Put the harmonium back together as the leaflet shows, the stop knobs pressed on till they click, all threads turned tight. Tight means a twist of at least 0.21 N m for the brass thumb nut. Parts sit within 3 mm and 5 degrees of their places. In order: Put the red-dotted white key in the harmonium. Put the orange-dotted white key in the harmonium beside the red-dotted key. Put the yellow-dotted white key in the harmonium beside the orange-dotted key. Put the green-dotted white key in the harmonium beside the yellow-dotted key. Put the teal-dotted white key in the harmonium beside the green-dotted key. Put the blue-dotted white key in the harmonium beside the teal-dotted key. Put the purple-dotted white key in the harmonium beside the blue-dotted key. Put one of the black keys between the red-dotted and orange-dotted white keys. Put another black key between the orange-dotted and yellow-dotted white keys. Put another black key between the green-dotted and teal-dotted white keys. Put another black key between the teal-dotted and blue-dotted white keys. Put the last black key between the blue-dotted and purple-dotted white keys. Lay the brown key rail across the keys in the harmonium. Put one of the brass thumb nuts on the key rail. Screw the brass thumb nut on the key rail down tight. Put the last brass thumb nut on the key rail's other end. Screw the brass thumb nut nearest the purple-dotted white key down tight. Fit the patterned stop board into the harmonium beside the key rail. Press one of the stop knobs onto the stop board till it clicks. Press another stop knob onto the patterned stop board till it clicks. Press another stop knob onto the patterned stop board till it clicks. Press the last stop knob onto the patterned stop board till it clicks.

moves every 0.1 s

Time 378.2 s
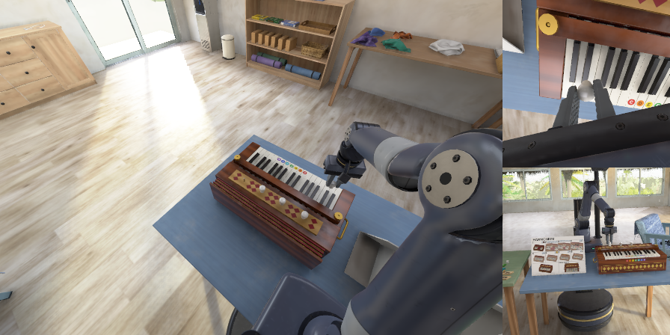C551 R573637340500600500401500516022e560532270

R441499513501488501500
R442500514501488501500
R440500514500488501500
R441499513500489500500
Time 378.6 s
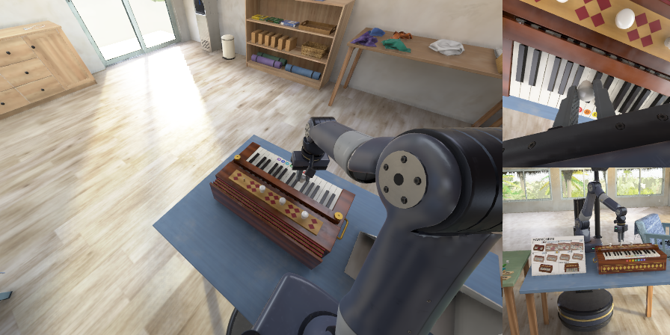C551 R547637346500600500400500498022e551533273

R442499513500489500500
R444499513500489501500
R448500512500489501500
R455499510501491501500
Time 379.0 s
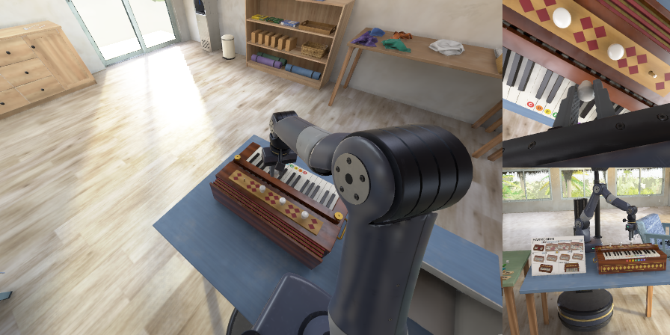C551 R523637352500600500402500482022e541537279

R465499508501493501500
R473499506500494501500
R475500505500495500500
R476500505500495500500
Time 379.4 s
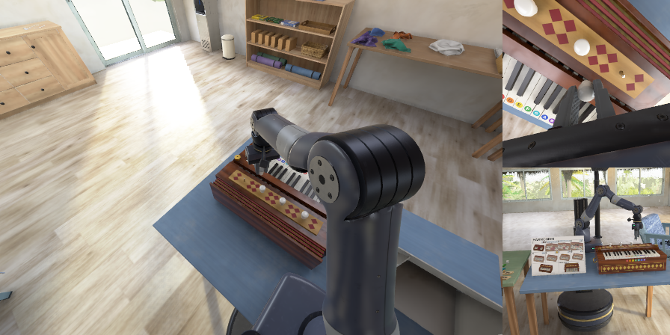C551 R511637355500600500404500474022e535540282

R476499505500495500500
R477500505500495500500
R476500505501495500500
R478503504501495501500
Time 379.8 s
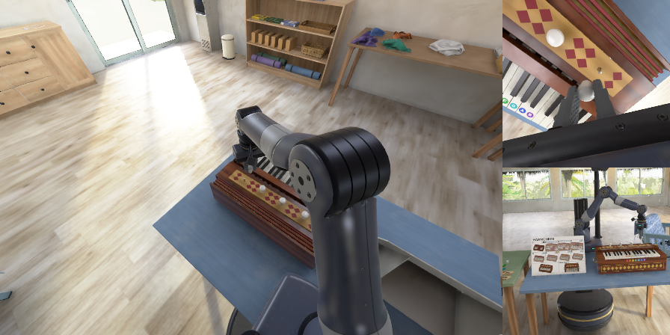C551 R500638357500600501406501466022e530544285

R481507504500495501500
R486512503500496500500
R493515501500498500500
R499513500
